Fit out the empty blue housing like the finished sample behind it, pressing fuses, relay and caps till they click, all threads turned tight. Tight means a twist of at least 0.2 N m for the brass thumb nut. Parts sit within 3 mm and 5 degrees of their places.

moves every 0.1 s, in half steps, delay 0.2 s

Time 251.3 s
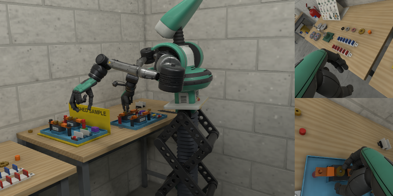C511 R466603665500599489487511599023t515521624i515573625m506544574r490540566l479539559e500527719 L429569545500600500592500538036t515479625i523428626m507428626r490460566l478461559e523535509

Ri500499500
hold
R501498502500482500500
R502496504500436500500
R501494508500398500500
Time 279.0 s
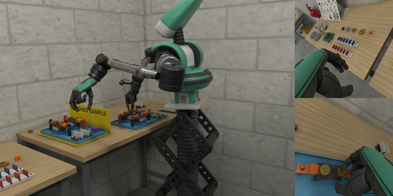C511 R473602674501600490472510595023t515521624i515574626m506544574r490540566l479539560e506524729 L429569545500600500592500538036t515479625i523428626m507428626r490460566l478461559e523535509

hold
Ri499498499
Ri499497499
R503498501498478501500i500497499
R502494506498434501500
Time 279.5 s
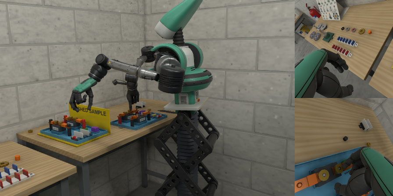C511 R473602673500600490494510599023t515521624i514574626m506544574r490540566l479539560e503521724 L429569545500600500592500538036t515479625i523428626m507428626r490460566l478461559e523535509

R502492510497396499500i501497499
R501494508500382500500
R503498507500380500500i501499500e561460555
R502500506500380500500e567464552
R503502503500380500500 Le500496500
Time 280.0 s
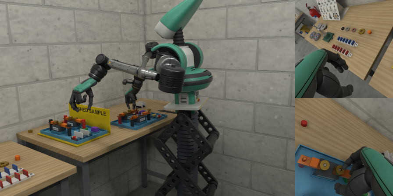C511 R474602675509599493422511562022t515521624i515572625m506544574r490540566l479539560e514513735 L429569545500600500592500538036t515479625i523428626m507428626r490460566l478461559e523535509

R508504503501380502500
R508512503499424503500e550512533
R498512501498516501500e497536508
R493514499499590498500e446548475
R495514498499620498500i499502500e425546455
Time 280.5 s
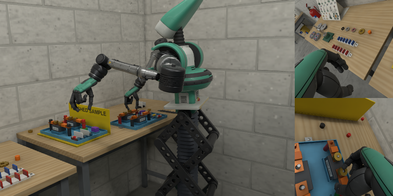C511 R475602675510600500400510499021t515521624i516570625m506544574r490540566l479539560e526512745 L429569545500600500592500538036t515479625i523428626m507428626r490460566l478461559e523535509

R498514501499624498500i498503501e423542443
R503512501498624496500i497505501e429536438 Le499500498
R506510500500624496500e435534438
R508504494500624494500i497506501
R507500495500580494500e474542469
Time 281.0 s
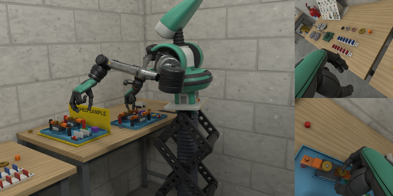C511 R473602674502599490461510592021t515521624i516570625m506544574r490540566l479539560e509520731 L429569545500600500592500538036t515479625i523428626m507428626r490460566l478461559e523535509

R505496502500488496500i498506501
R504496509499416498500
R504496509500386500500i501500500
R503496507500380500500i501497500
R503498503500380500500
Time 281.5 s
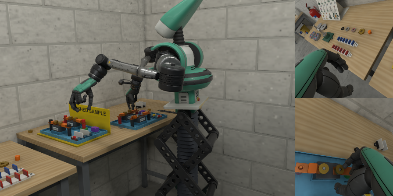C511 R474602675507599492429511570023t515521624i514575626m506544574r490540566l479539560e512520735 L429569545500600500592500538036t515479625i523428626m507428626r490460566l478461559e523534509

R505502502500380500500
R508506503501380502500e576472547 Le500502500
R504508505501424502500
R500512500500516500500i500498499
R494516496497590499500i501498499
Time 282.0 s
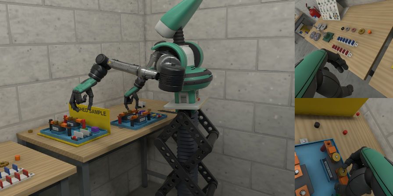C511 R475602676510600501401510491023t515521624i514574626m506544574r490540566l479539560e528513746 L429569545500600500592500538036t515479625i523428626m507428626r490460566l478461559e523534509

R495516498499620498500
R498514501498624496500e423542445
R504514500498624494500i499500501e426532435
R508510499498624494500e437534435
R510504492500624494500i498500501e449550443
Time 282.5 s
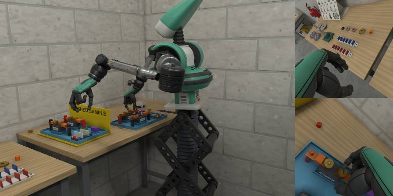C511 R472603674504599491443510581022t515521624i516572625m506544574r490540566l479539560e512521735 L429569545500600500592500538036t515479625i523428626m507428626r490460566l478461559e523535509

R507500491500580496500e472542468
R504496498501488497500
R502494506499414498500
R503494507499386498500i500497500
R504496505500380500500
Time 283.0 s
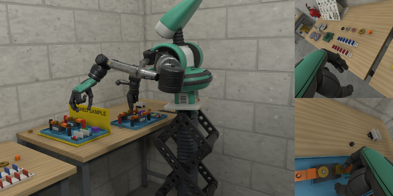C511 R473602674505599490455511589023t515521624i514574626m506544574r490540566l479539560e509524732 L429569545500600500592500538036t515479625i523428626m507428626r490460566l478461559e523535509

R503498503500380500500i501499500
R503500503500380500500
R507504506500380500500e578472548
R506508504499424503500
R500514500498516501500
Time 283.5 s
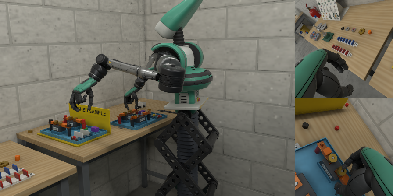C511 R475602676511599501401511493022t515521624i515572626m506544574r490540566l479539560e527516746 L429569545500600500592500538036t515479625i523428626m507428626r490460566l478461559e523535509

R494516496499590498500
R495516498498620496500
R498516501498624496500i499502500e422542441
R503514501500624496500i498504500e423530434
R506512500500624496500i498505501e431530433
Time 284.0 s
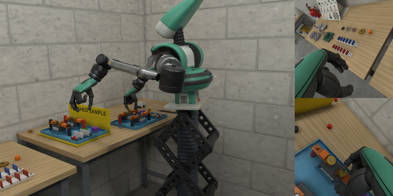C511 R473603674507600493419510558020t515521624i517569625m506544574r490540566l479539560e517522739 L429569545500600500592500538036t515479625i523428626m507428626r490460566l478461559e523535509

R508506492500624494500i498505501e440514434
R508500492500580494500e463492452
R506496498500488496500i498503501e498470494
R505496507499416498500i498502501
R504496509500386500500i500499500e551470555
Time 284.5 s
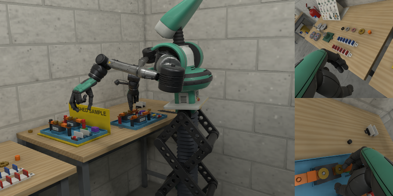C511 R473602673502599490473510596023t515521624i515574625m506544574r490540566l479539560e506521728 L428569545500600500592500538036t515479625i523428626m507428626r490460566l478461559e523534509

R501496508500380500500e564472560
R502500504500380500500i501498500
R503500501500380500500
R506502504500380500500
R506508504500424500500
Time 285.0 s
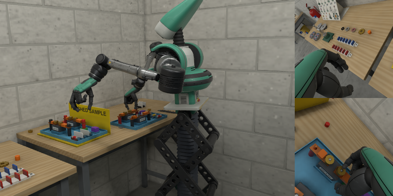C511 R474602675511599497403511523023t515521624i515574626m506544574r490540566l479539560e522514743 L429569545500600500592500538036t515479625i523428626m507428626r490460566l478461559e523536509

R500514500498516501500i500499499e488512496
R495516498499590498500i500498499e437522463
R495516498499620498500e416524444
R497514499498624496500
R504514500498624496500i499499501
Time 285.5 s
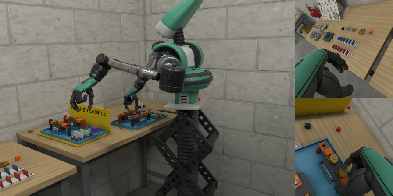C511 R473603674507600494413509549022t515521624i516572624m506544574r490540566l479539560e519515740 L429569545500600500592500538036t515479625i523428626m507428626r490460566l478461559e523534509

R508510499500624496500
R508506492500624494500
R507498491498580494500e474544469
R506496498498488496500
R505494507499416498500i500496500
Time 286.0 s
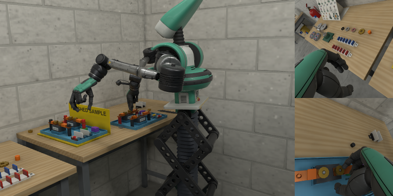C511 R473603674501599489482511598023t515521624i515574626m506544574r490540566l479539560e506526728 L429569545500600500592500538036t515479625i523428626m507428626r490460566l478461559e523535509

R503494507500386500500
R502496506500380500500
R502500504500380500500i500500499
R503502503500380500500
R508504503500380500500i500501500e576474549
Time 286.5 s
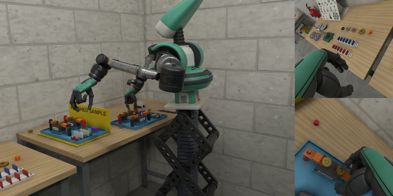C511 R474602675510599495411511543021t515521624i515571626m506544574r490540566l479539560e519518741 L429569545500600500592500538036t515479625i523428626m507428626r490460566l478461559e523535509

R506508504501424502500
R498512501499516503500
R495516498497590499500e441530466
R495516498498620496500i500502500e421538450
R496516502500624496500e419542440
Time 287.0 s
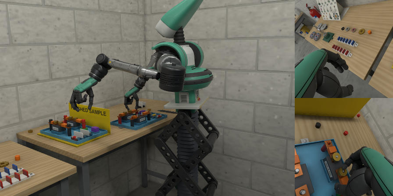C511 R474603675508600496405509529020t515521624i516569625m506544574r490540566l479539560e524517744 L429569545500600500592500538036t515479625i523428626m507428626r490460566l478461559e523534509

R503514501500624496500i498505501e427540437
R506510500500624496500i498506501e435536436
R508502494500624494500i497507502e444520437
R508498492500602494500i497507501e458500446
R506498493500556496500i497506501e478492468
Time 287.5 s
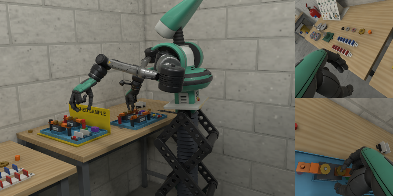C511 R473603673501599489481511598021t515521624i516571625m506544574r490540566l479539560e507524729 L429569545500600500592500538036t515479625i523428626m507428626r490460566l478461559e523535509

R503500497499520498500e493496488
Ri500499500
Ri501497499
R500498504500478500500i501496499
R497494508502432499500i501498500
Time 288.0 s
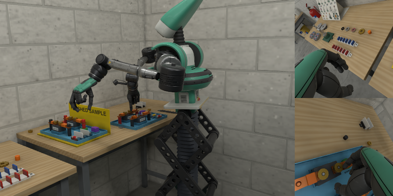C511 R474603673501599489495511599023t515521624i514574625m506544574r490540566l479539560e504523726 L429569545500600500592500538036t515479625i523428626m507428626r490460566l478461559e523534509

R498494510502396499500i501498500
R499494509500384500500
R501498508500382500500i500499500
R504500505500380500500e569464556
R505502502500380500500
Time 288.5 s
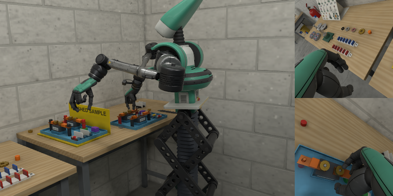C511 R473602675509599494423511562022t515521624i515573625m506544574r490540566l479539560e514515736 L429569545500600500592500538036t515479625i523428626m507428626r490460566l478461559e523534509

R508504503500380500500
R505506502498424501500e550500533
R498512501498514501500e496534506
R495514498500588500500
R496514500499620498500
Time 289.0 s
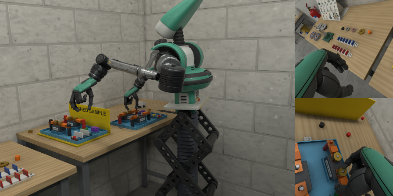C511 R474603676510599500401510499022t515521624i516572625m506544574r490540566l479539560e526512745 L429569545500600500592500538036t515479625i523428626m507428626r490460566l478461559e523535509

R498514501499624498500
R503514501499624498500i498502501e428538436
R507510497500624496500i498503501e434530434
R508504492498624496500e449542443
R505500491500580496500e473542470
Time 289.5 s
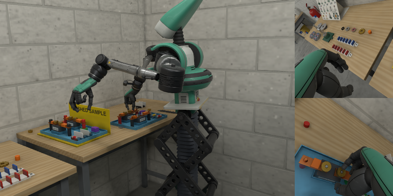C511 R472603674503600491462510592022t515521624i515572625m506544574r490540566l479539560e509521732 L429569545500600500592500538036t515479625i523428626m507428626r490460566l478461559e523534509

R502496499500488496500i499500500e506504508
R503494507499414498500
R504494509500386500500
R505496507500380500500i501498499
R503498503499380498500
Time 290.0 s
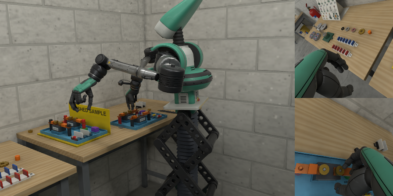C511 R473602675508599493430510570023t515521624i514574626m506544574r490540566l479539560e511521734 L429569545500600500592500538036t515479625i523428626m507428626r490460566l478461559e523535509

R503500503499380498500
R506506504500380500500e578472548
R506508504499424503500
R498512501498516501500
R495514498499590498500i500500501
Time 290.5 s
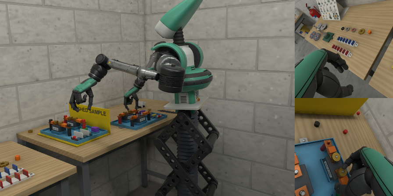C511 R475603676510599502401510491022t515521624i515572625m506544574r490541566l479539560e528514747 L429569545500600500592500538036t515479625i523428626m507428626r490460566l478461559e523535509

R495514498499618498500i499501501
R498514501499624498500i499502501
R503514501501624497500i498504501e423530434
R506510500500624496500e433530432
R507504491500624496500i498504501e448550441
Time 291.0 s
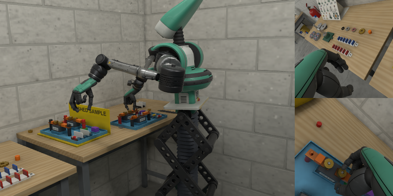C511 R472603675505600492434509575021t515521624i516570625m506544574r490540566l479539560e512522736 L429569545500600500592500538036t515479625i523428626m507428626r490460566l478461559e523535509

R507500491500580496500e474546469
R504494500501488497500i499501500
R504494509499414498500i500499500
R502494510499386498500i500498500
R502496506499380498500i501498500
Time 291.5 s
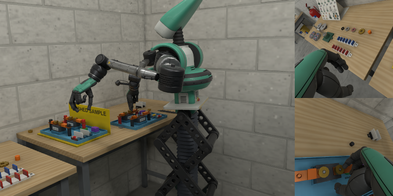C511 R473602674505599491456510589023t515521624i514574626m506544574r490541566l479539560e509526732 L429569545500600500592500538036t515479625i523428626m507428626r490460566l478461559e523535509

R503498503500380500500
R505502502500380500500
R508506503500380500500e579472550
R506508504498424501500
R498512501498516501500
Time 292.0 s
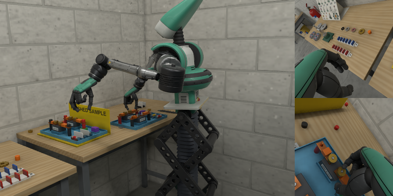C511 R474603676511599501401511502022t515521624i515573626m506544574r490540566l479539560e527517746 L429569545500600500592500538036t515479625i523428626m507428626r490460566l478461559e523535509

R494516496499588498500i500499499
R495516498499618498500
R498514501499624498500i499500500e422538441
R503512501498626496500i499501501e425532434
R507510495498624496500e434534434
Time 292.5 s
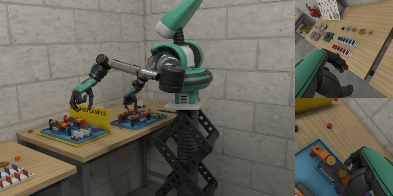C511 R472603675506600493426509567022t515521624i516572625m506544574r490540566l479539560e516523739 L429569545500600500592500538036t515479625i523428626m507428626r490460566l478461559e523535509

R507502491500624496500i499501501e444524437
R505496491500580496500e465504456
R504494498501488497500e500478500
R503492507499414498500i499498500
R502494510499386498500
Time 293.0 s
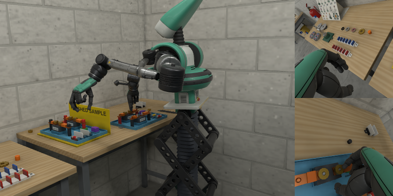C511 R473603674503600490474510596023t515521624i514574626m506544574r490540566l479539560e506525729 L429569545500600500592500538036t515479625i523428626m507428626r490460566l478461559e523534509

R502498506500380500500i500498499
R503498503500380500500
R503500503500380500500i501500500e575466556
R506504504500380500500
R505508502498424501500
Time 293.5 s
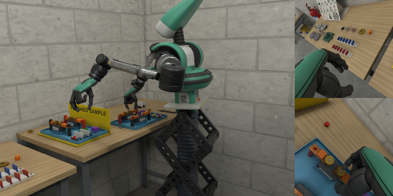C511 R474603676511599500401511513022t515521624i515573625m506544574r490540566l479539560e522515743 L429569545500600500592500538036t515479625i523428626m507428626r490460566l478461559e523534509

R500512500498516501500
R495514498499588498500i500499500e440528464
R495514498499618498500e419526445
R497514499499624498500e421532439
R503514501499626498500i499501500e430544440
